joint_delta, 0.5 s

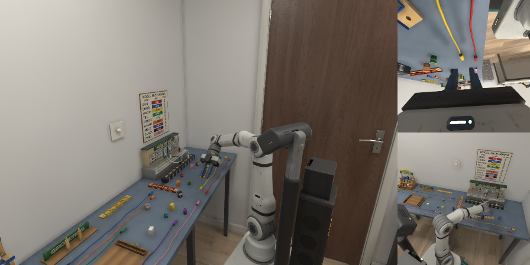R joints 24 0 109 37 95 56, 408 -5 72, -8 69 -72, -99 -10 1, 26. Torso joints 148. Base. Camera -205 836 622, 59 -76 -27, -79 -61 -1

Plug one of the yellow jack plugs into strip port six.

R471516522492478465500 B500500500
